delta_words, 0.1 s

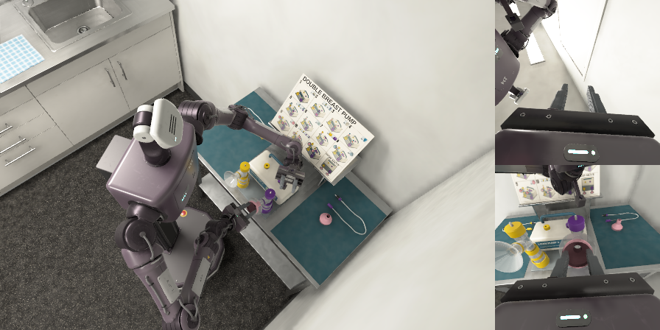R 111 1357 458, 68 47 57, 64 0 -77, 34. L 239 1177 485, -25 -57 -78, 95 1 -31, 37. Base. Camera 1553, 6 90 44, 100 -7 0

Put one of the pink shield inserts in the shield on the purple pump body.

R right 5 up 3 away 4 tipnear 1 tipleft 1 open 3 L right 0 tipaway 0 B500500500
